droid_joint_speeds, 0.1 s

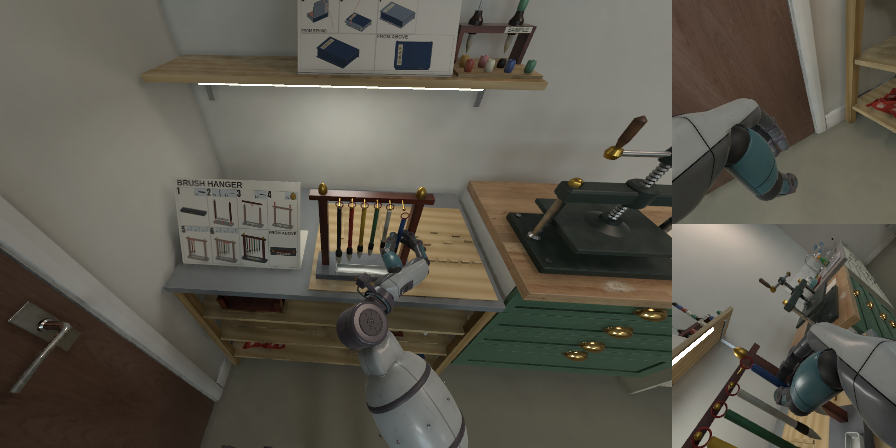R joints 5 12 -30 125 107 75 -27, 572 -180 1054, 100 -3 -4, -2 -100 0, 7, tips 22 43 152, 30 71 154, 6 71 154. L joints -6 24 -43 67 -42 -61 155, 215 324 364, 25 1 -97, -25 -97 -7, 40, tips 21 -27 153, 30 -88 154, 6 -88 155. Torso joints 553. Base. Camera 132 -2 1537, 72 -2 -70, -3 -100 0

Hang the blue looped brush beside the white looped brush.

[0.03, -0.01, 0.00, -0.02, 0.01, 0.03, 0.01, 1.00, 0.000, 0.000, 0.000, 0.000, 0.000, 0.000, 0.000, 0.000, 0.000, 0.01, 0.00, 0.00, -0.01, 0.01, 0.01, -0.01, 0.66, 0.000, 0.000, 0.000, 0.000, 0.000, 0.000, 0.000, 0.000, 0.000, 0.000, 0.000, 0.000, 0.00]
